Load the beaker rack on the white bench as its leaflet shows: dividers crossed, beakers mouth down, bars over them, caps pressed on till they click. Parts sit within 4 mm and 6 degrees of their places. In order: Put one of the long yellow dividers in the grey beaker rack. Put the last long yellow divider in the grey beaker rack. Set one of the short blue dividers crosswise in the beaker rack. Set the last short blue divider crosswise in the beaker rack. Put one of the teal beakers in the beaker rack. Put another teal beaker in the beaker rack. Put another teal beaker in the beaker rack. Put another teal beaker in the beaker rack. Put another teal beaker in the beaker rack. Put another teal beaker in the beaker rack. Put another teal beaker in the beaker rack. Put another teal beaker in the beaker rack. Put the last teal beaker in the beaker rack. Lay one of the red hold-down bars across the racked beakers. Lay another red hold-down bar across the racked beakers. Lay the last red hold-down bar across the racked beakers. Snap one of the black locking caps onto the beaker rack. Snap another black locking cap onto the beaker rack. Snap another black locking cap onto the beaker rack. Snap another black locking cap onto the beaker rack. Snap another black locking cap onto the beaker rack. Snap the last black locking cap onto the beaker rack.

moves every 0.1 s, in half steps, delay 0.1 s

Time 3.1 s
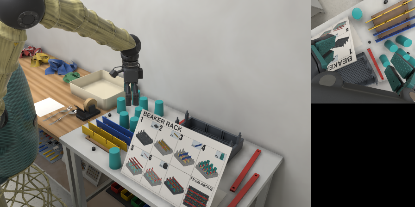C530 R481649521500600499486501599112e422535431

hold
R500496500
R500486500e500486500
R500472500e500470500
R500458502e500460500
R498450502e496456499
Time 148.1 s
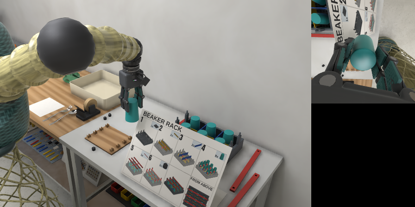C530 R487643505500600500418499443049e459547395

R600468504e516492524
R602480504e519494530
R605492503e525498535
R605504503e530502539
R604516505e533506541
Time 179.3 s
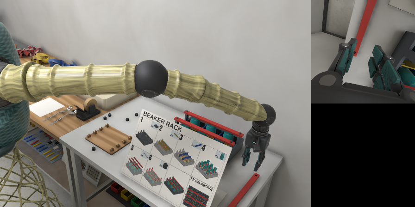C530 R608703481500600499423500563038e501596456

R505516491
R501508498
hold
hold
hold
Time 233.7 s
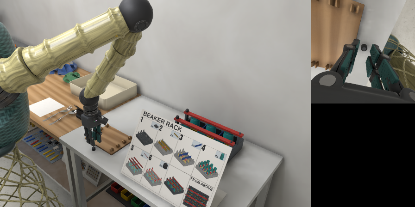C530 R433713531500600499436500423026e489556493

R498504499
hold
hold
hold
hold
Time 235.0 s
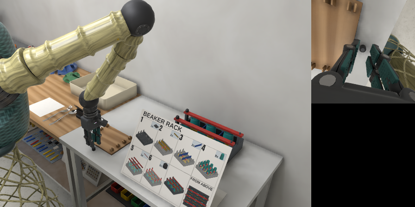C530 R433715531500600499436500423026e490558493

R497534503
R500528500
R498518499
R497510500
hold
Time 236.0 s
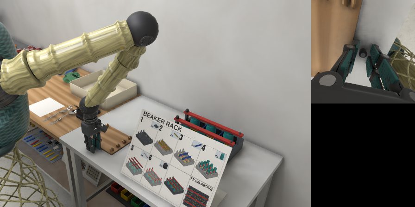C530 R433722531500600499436500423021e493567495

hold
hold
hold
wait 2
R500480500
R506458502
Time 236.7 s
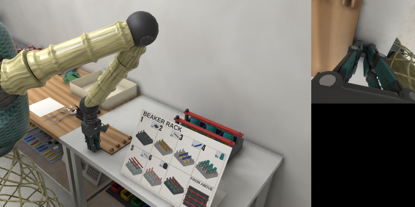C530 R433722531500600499436499423013e492565494

R525440511
R547434519
R570438526
R586446529e442404506
R594454528e453426497
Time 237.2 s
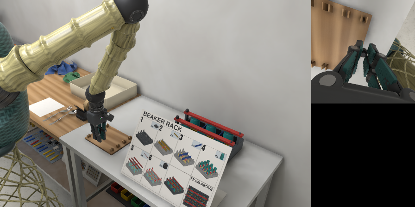C530 R445706536500600500436500423013e479539493

R597462525e474456475
R602466522e499486446
R604468520e516506429
R603472518e521518429
R602476516e521524436
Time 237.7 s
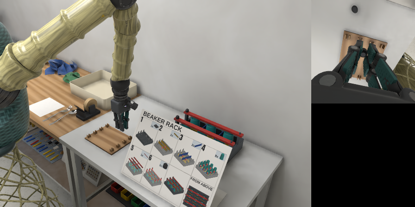C530 R473696542500600499436499423013e479536478

R603478515e520526446
R605478513e519528453
R606480509e518530460
R607480507e517530467
R605482506e517530475
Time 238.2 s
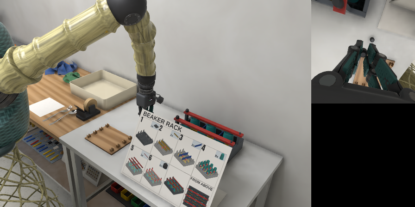C530 R502690545499600499436499423013e485544465

R604484505e516532482
R607486502
R608486500
R608486497
R606490493
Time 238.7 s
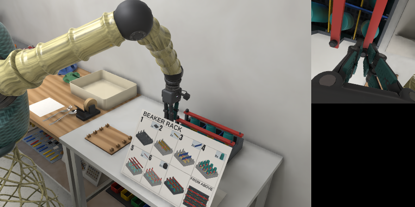C530 R531686546499600499436499423013e490554462

R607490492e518540500
R606490490e519542503
R605494488
R605496485
R605496482
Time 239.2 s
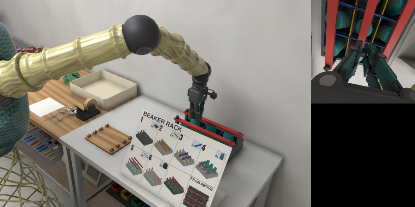C530 R561684543499600499436498423013e495566465

R603496481
R605500479
R605502476
R602508474
R594510473
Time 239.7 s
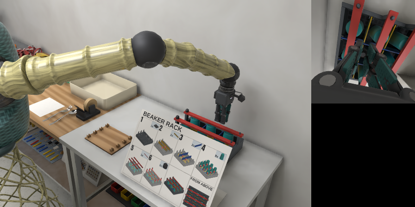C530 R590684537499600499436498423013e499582474

R576516476
R559518480
R534520487
R514516496
R503508500
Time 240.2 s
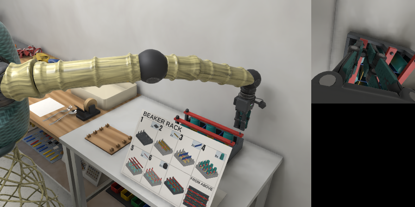C530 R606688531499600499436499423013e501597483

hold
hold
hold
hold
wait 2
R497498503
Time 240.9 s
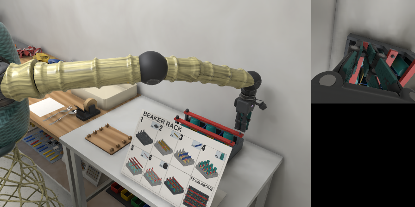C530 R606689531500600499436499423013e501597484

hold
hold
hold
R499506502
R497516500
R497520500
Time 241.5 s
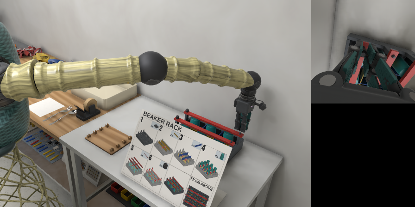C530 R606691531500600499436499423013e501598484

R500518500
R499516502
R499516502
R499514502
R497514500
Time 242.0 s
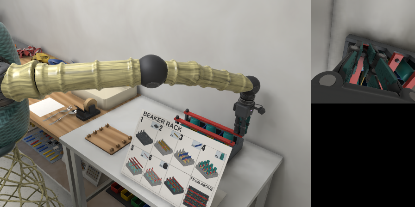C530 R606695531500600499436499423013e501601485

R500514500
hold
hold
R500504500
R500494500e501498490
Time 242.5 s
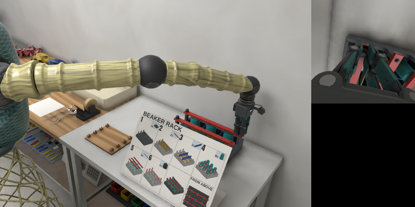C530 R606695531500600499436499423013e501601485

hold
R499492502
R499492502
hold
R499492502500500500521
hold
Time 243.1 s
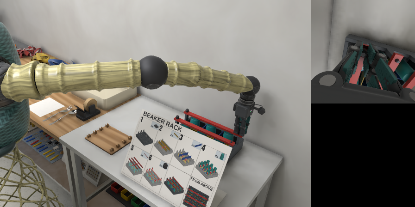C530 R606695531500600499436499423013e501601484

hold
hold
hold
hold
hold
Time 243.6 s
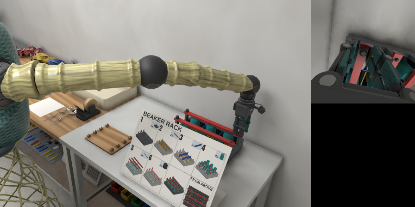C530 R606694532500600499436499423034e501601484

hold
hold
Re500492513
Re496484517
R499498502e496484520
Re496486523
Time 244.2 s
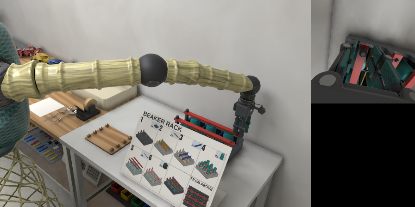C530 R606694532500600499436499423034e501599487

hold
hold
hold
R498478499
R494458500
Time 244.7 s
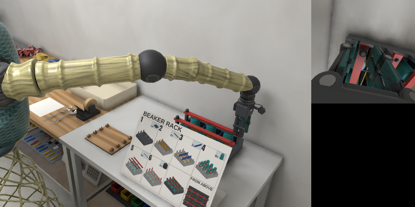C530 R606694531500600499436499423034e500597489

R476444503
R455444503
R429446505e480386459
R407460504e474384454
R394472507
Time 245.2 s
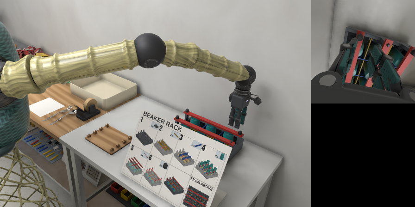C530 R595681532501600499436499423034e496571479

R391480507
R393488508
R391496507
R391502507
R390504508
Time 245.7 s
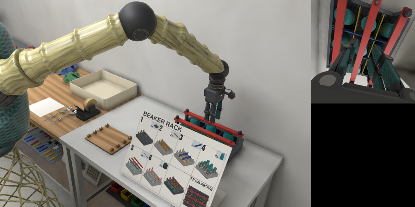C530 R566678533501600499436500423034e488549471

R391508507
R393512508
R393518508
R394522507
R396526508
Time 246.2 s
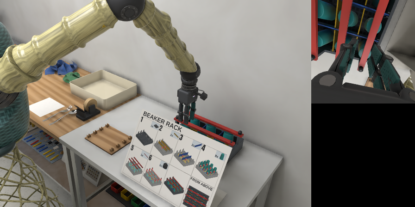C530 R537681535501600499436500423034e480536472

R397528506e481474526
R400534506e484480534
R403542506e485484548
R405550506e486492562
R413558507e490502573
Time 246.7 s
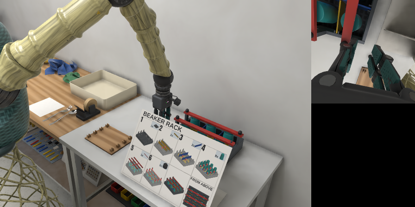C530 R509691536500600499436500423034e474530485

R424568506e496516581
R436574503e501528585
R456570502e507538575
R476558503e510536556
R489540501e508528533
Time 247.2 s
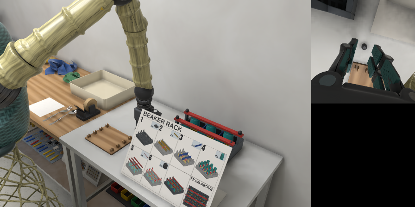C530 R493709537500600499436499423034e475538506

R496524499e506518518
Re502508507
R500502500
hold
hold
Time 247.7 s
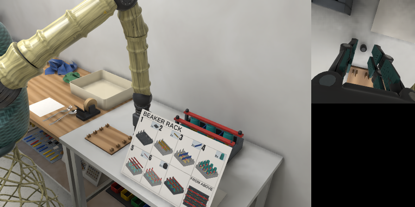C530 R492714537500600499436499423034e475540509

hold
R500498500
hold
R501498498
hold
R500500500
hold
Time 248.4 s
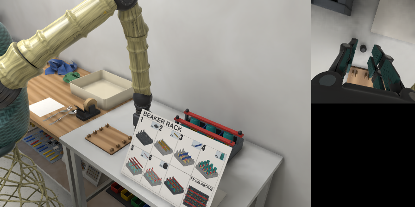C530 R492714537500600499436499423034e475540508

hold
R497514500
R494530500
R494534500
R496528502
R497518500
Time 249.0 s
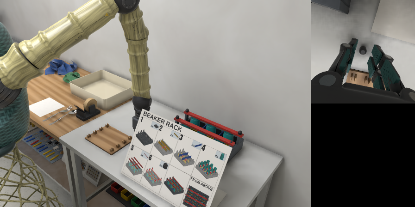C530 R491720537500600499436499423034e477545513

R498510499
R500504500
hold
R499500502501500498465
hold
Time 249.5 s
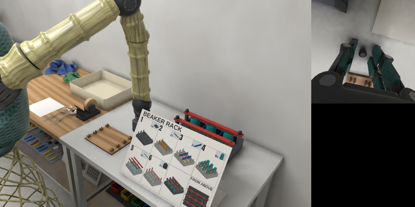C530 R491722537500600499436499423034e477546515

hold
hold
hold
hold
hold
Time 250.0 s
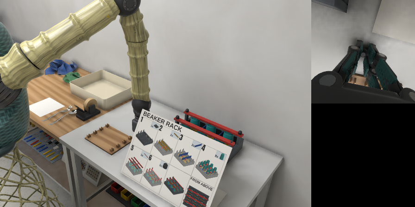C530 R491722537500600500436500423013e477546515

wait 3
R500500500
hold
hold
R500480500
R503458500
R520434496
R540422490
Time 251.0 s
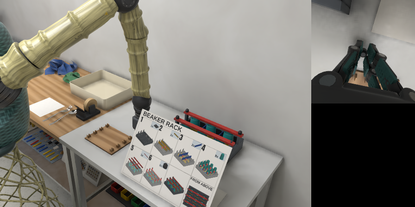C530 R493714536501600500436500423013e475540508

R563424485
R579434481
R591444480
R596452480
R600458478
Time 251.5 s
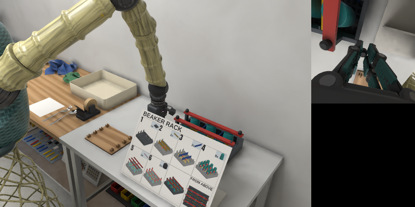C530 R515696532500600500436500423013e479536480

R600464478
R600468478
R602472477
R605476476
R605478479
